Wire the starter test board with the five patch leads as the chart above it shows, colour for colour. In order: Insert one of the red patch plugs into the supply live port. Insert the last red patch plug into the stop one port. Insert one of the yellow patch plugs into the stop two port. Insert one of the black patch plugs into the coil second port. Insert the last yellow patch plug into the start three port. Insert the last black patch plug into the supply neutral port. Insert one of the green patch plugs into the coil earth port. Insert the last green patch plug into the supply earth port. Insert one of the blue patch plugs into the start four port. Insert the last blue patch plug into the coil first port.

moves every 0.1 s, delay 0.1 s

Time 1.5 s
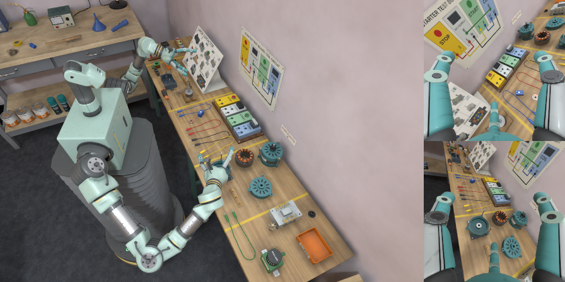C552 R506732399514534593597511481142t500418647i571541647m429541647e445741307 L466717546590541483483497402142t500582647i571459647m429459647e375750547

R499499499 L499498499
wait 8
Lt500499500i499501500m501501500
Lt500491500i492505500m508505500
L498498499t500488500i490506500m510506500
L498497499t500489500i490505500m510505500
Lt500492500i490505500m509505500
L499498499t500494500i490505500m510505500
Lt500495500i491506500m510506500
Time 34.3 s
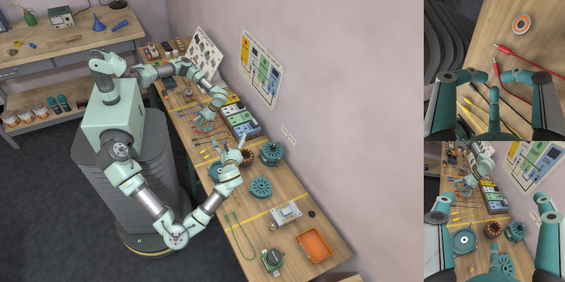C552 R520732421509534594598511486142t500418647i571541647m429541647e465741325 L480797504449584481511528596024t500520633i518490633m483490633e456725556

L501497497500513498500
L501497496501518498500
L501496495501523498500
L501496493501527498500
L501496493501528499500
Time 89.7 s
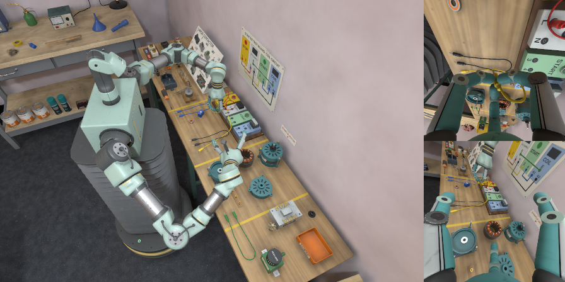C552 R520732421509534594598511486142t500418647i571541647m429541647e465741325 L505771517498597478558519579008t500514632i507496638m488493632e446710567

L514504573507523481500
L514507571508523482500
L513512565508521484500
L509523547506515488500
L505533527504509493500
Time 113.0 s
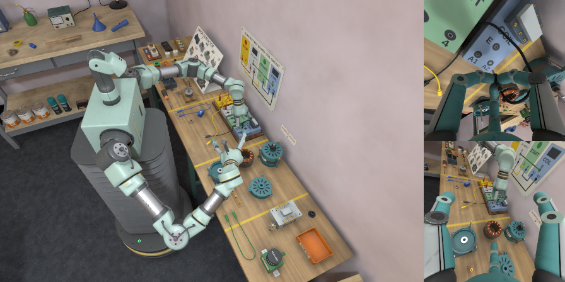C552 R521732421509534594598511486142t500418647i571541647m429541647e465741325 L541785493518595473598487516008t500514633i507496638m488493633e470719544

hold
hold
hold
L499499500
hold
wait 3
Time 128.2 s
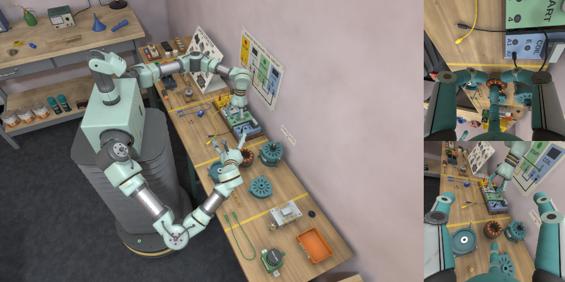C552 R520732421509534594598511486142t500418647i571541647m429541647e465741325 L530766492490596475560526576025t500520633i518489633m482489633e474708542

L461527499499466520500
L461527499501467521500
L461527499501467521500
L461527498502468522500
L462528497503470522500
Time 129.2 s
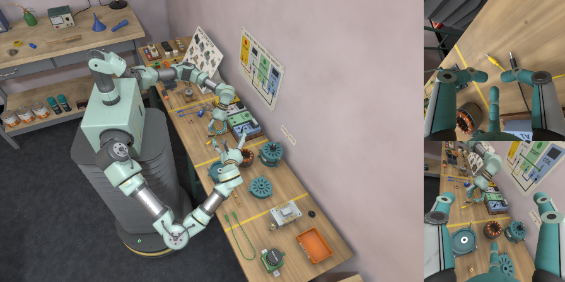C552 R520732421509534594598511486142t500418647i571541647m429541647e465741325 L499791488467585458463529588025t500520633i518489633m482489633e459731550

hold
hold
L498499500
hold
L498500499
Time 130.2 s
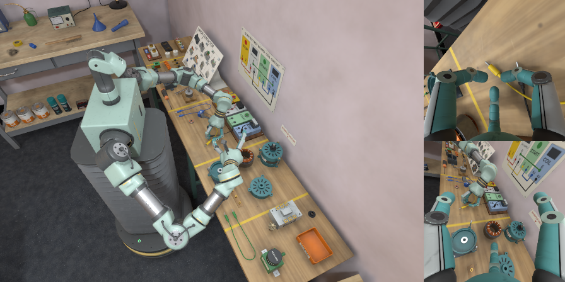C552 R520732421509534594598511486142t500418647i571541647m429541647e465741325 L495800483465584459461527588025t500520633i518489633m482489633e459736548

L490518490500501500500
L495510496
hold
hold
hold
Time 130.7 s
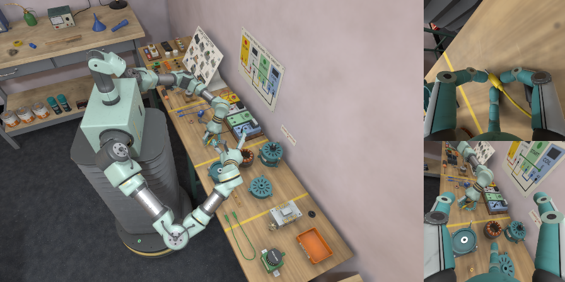C552 R520732421509534594598511486142t500418647i571541647m429541647e465741325 L492806480464584460462527589025t500520632i518489633m483489633e458740545

Lt500496500i496503500m504503500
hold
Lt500496500i496503500m504503500
Lt500496500i495503500m504503500
Li500499500m504503500
Lt500501500i499501499m501501499
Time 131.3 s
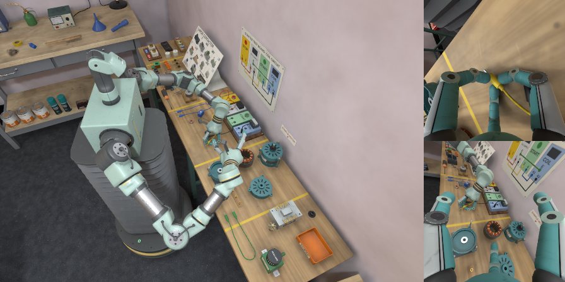C552 R520732421509534594598511486142t500418647i571541647m429541647e465741325 L492806480464584460462527589015t500515632i514492633m487492633e458740545

L498501500t500499498i496502497m504503496
Li495503497
Li496502498
L499501500t500498499i497501500
hold
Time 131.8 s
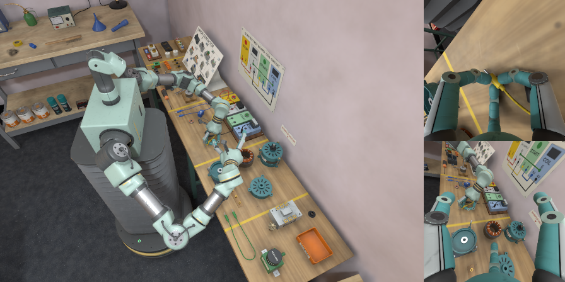C552 R520732421509534594598511486142t500418647i571541647m429541647e465741325 L492806480464584459463527589013t500515632i513493631m488493632e458740545

L499502500
hold
hold
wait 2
L499500501
L500497501
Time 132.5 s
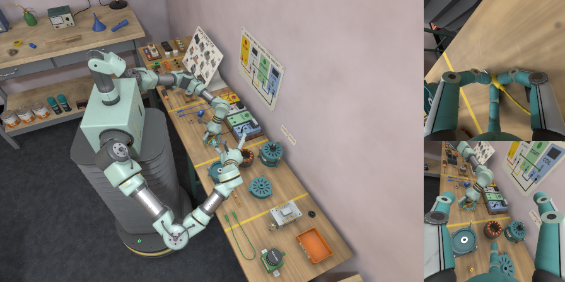C552 R520732421509534594598511486142t500418647i571541647m429541647e465741325 L492806480464584459462527589013t500515632i513493631m488493632e458741545

L501492502
L502485503
L501483503t500498498i500501500m501502499
L500487502i502500501
Lm500502499
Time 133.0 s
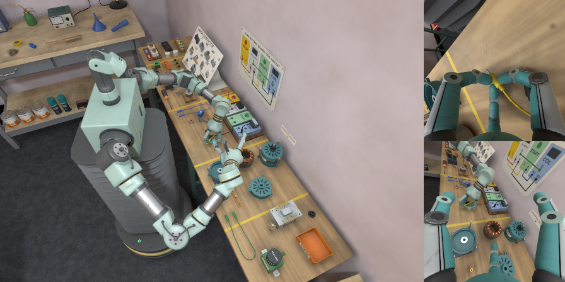C552 R521732421509534594598511486142t500418647i571541647m429541647e465741325 L492803481464584459462527589011t500515632i511494631m489493631e458739546

hold
Lm500502500
Lt500499499
L500493500t500497499i498501499m503504498
L501483502t500497498i495502497m504504497
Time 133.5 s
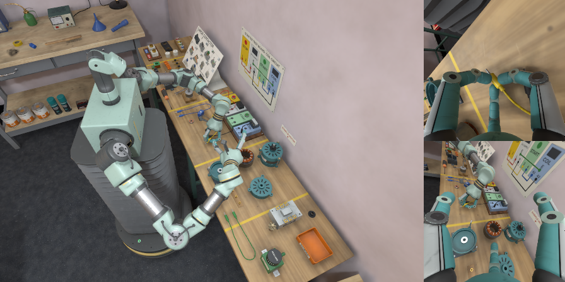C552 R520732421509534594598511486142t500418647i571541647m429541647e465741325 L492802481464584459462527589013t500515631i512494632m488493632e458738547

L502475503t500497499i497501498m503503498
L502472504t500497498i497501498m504504497
L501478503t500496498i498501499m505504496
L501486502t500495497m506505496
Lt500494497i498502499
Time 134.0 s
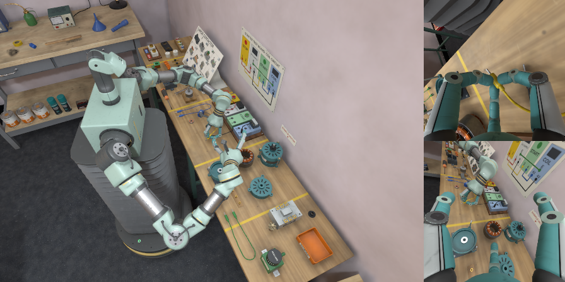C552 R520732421509534594598511486142t500418647i571541647m429541647e465741325 L493794482464584459463527589010t500515631i509495630m488493632e459734549

L499498500m506506496
hold
hold
hold
L499496500t500493495i497502499m507508493
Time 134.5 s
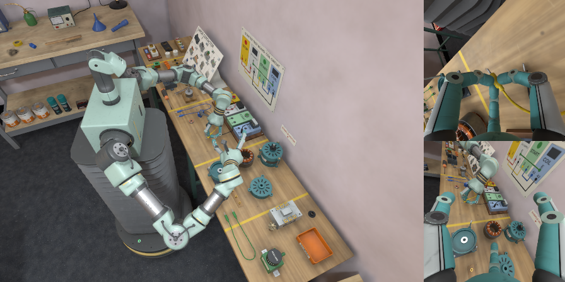C552 R520732421509534594598511486142t500418647i571541647m429541647e465741325 L494792482464584459462527589008t500514632i509496629m489493632e459733549

L499494500t500490493i494504496m511510490
L499493500
Li494503497m512510489
hold
Li496501500m512511489
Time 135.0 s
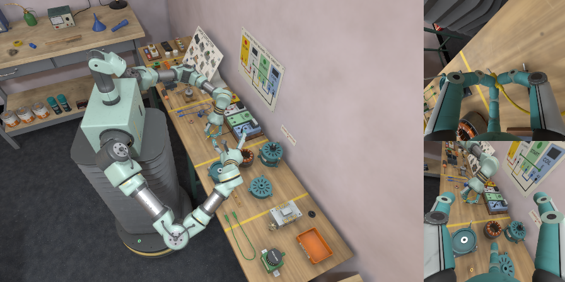C552 R520732421509534594598511486142t500418647i571541647m429541647e465741325 L494791482464584459463527589007t500514632i507497628m489493632e459732549

hold
hold
hold
Lt500489492i497501501m511512488
hold
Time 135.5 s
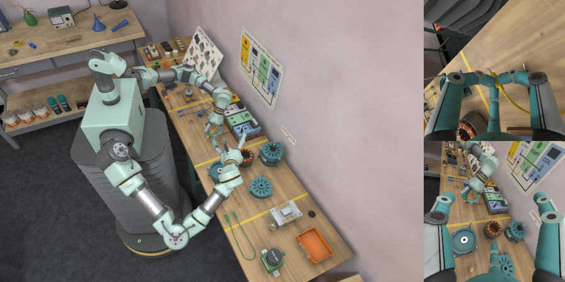C552 R520732421509534594598511486142t500418647i571541647m429541647e465741325 L494791482464584459463527589007t500514632i507497628m489493632e459732549

hold
hold
hold
hold
Lt500489491i503498505
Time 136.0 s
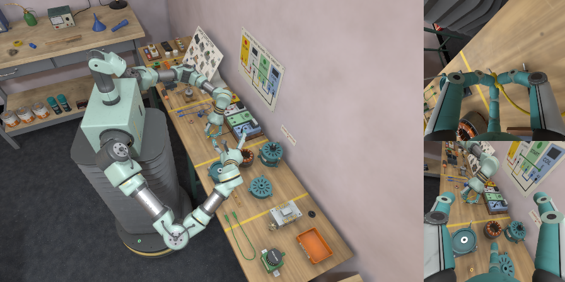C552 R520732421509534594598511486142t500418647i571541647m429541647e465741325 L494791482464584459462527589008t500514632i508496630m489493632e459732549

Li496502502
Li493503501
Li493503501
Li493503501
hold
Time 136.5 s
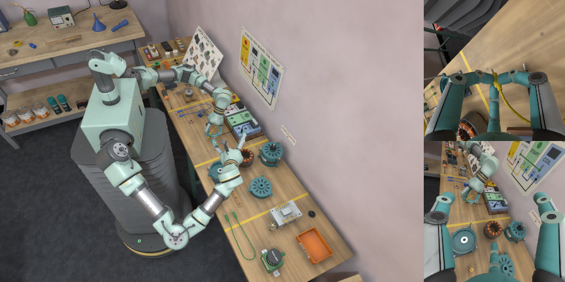C552 R520732421509534594598511486142t500418647i571541647m429541647e465741325 L494791482464584459463527589008t500514632i508496636m489493632e459732549

hold
hold
hold
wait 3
L501494502499504497500
L503489505498508493500
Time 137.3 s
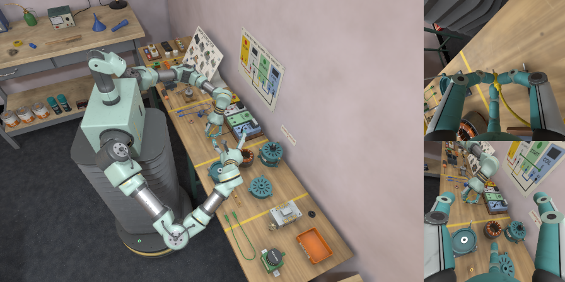C552 R520732421509534594598511486142t500418647i571541647m429541647e465741325 L494791482464584459463527589008t500514632i507496638m489493632e459732549

L507481510496514488500
L509476513495518485500
L512470516495523481500
L514466518495527479500
L516465520496530477500
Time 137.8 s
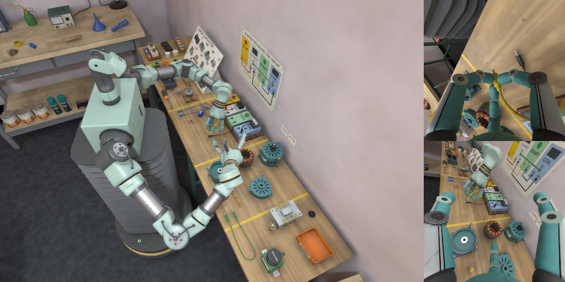C552 R520732421509534594598511486142t500418647i571541647m429541647e465741325 L498782487472588462491537592008t500514632i507496638m489493632e459727553

L517467522496531477500
L519473523497531478500
L521480526498531478500
L524490528500531478500
L525496531501532478500
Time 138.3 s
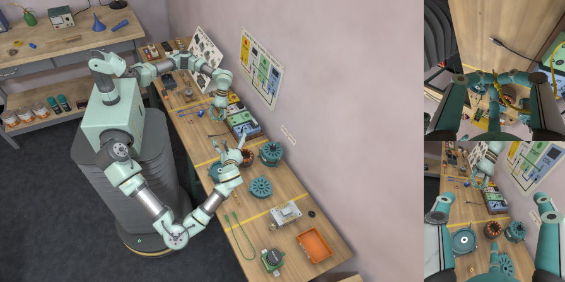C552 R520732421509534594598511486142t500418647i571541647m429541647e465741325 L507771497486593467545536582008t500514632i507496638m489493632e458716558

L526501532502532479500
L527502533503532479500
L527503533504533480500
L527503533505533480500
L527505533506533481500
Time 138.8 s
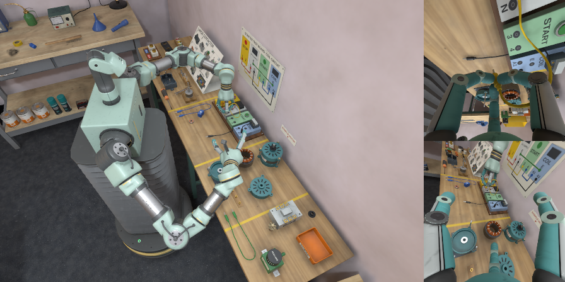C552 R520732421509534594598511486142t500418647i571541647m429541647e465741325 L519772511501596473585513550008t500514632i507496638m489493632e456712560

L525509531506531482500
L518523523505523486500
L510535514504514491500
L504537506502506496500
L501529502
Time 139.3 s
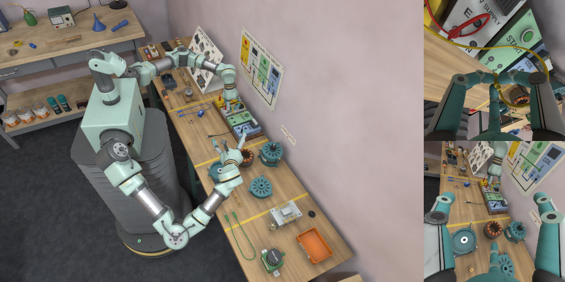C552 R520732421509534594598511486142t500418647i571541647m429541647e465741325 L528781522513597478598491517008t500514632i507496638m489493632e455713561

L500516499
hold
hold
hold
hold
hold
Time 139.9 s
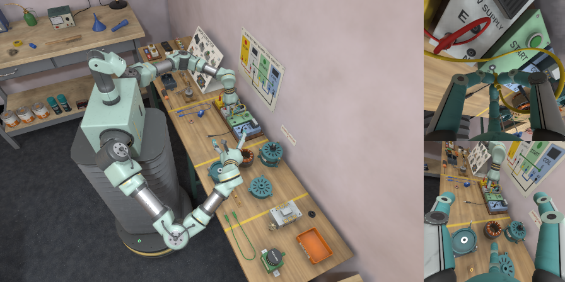C552 R520732421509534594598511486142t500418647i571541647m429541647e465741325 L529787522513597478598490516008t500514632i507496638m489493632e455717559

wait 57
L499501500500501499500
L499503500
L498504500
L498503500
L499503500
L499503500
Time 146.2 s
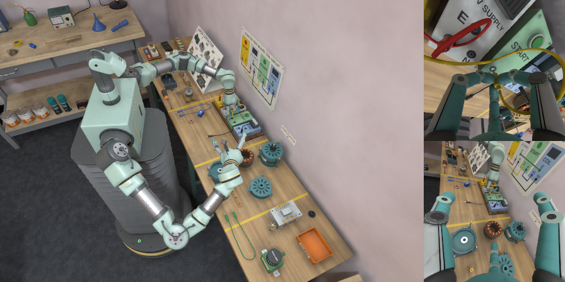C552 R520732421509534594598511486142t500418647i571541647m429541647e465741325 L529789522514596478598490515008t500514632i507496638m489493632e455718559

L499504499
L499503499
L499503500
L500502501
L499502501
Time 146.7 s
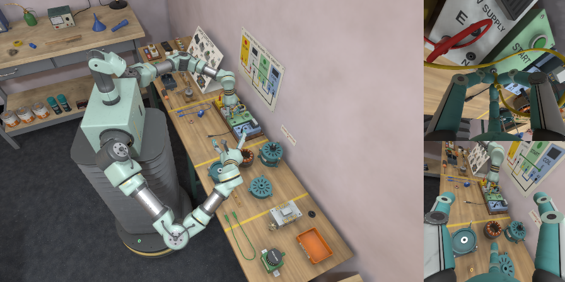C552 R520732421509534594598511486142t500418647i571541647m429541647e465741325 L529790522514596478598490515008t500514632i507496638m489493632e455719559

L498502501
L497503499
hold
L499504498
L500504499
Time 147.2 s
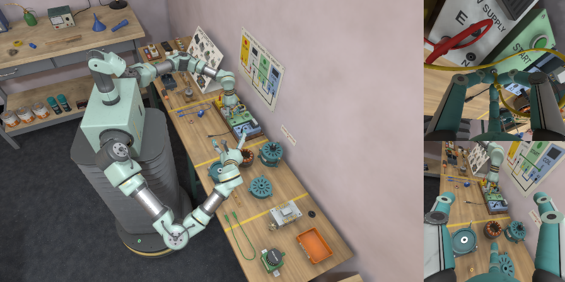C552 R520732421509534594598511486142t500418647i571541647m429541647e465741325 L529791522514596477598489515008t500514632i507496638m489493632e455719559

L499505499
L499504500i508497505
Li510496506
Li512496506
Li505498503
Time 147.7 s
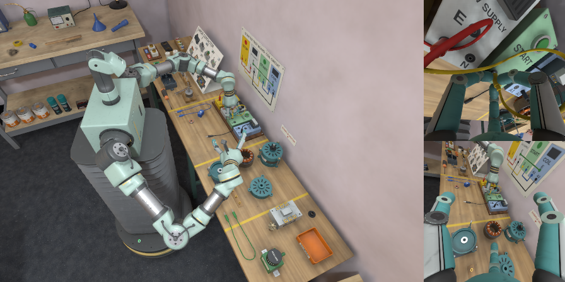C552 R520732421509534594598511486142t500418647i571541647m429541647e465741325 L529792522514596477598489515011t500514631i512494642m489493632e455720558

Li498501500
Li495501498
Lt500502502i496500489m498500501
Lt500507502i502497489m493497501
Lt500508502m492497501
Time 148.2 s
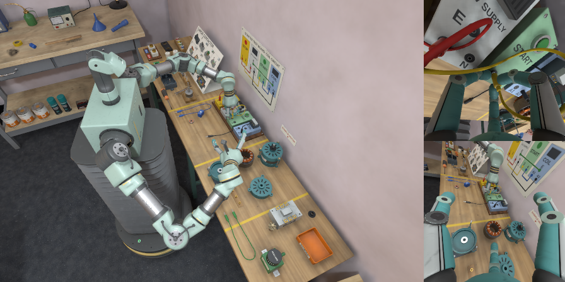C552 R520732421509534594598511486142t500418647i571541647m429541647e465741325 L529792522514596477598489515012t500514631i513493640m489493632e455720558

Lt500507502m493497501
Lt500501500m498499500
Lt500498500i501500500m501500500
L499498499501500500500t500498499
L499496499
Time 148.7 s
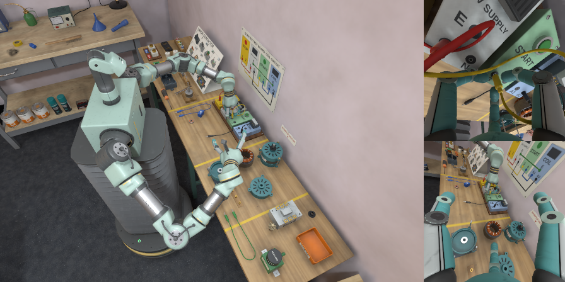C552 R520732421509534594598511486142t500418647i571541647m429541647e465741325 L529793522514596478598490515025t500521633i517490632m482490633e455720558

L499494499503500501500
L500491498505500502500
L501489497508499503500
L502488496508499503500
L502489497507499503500
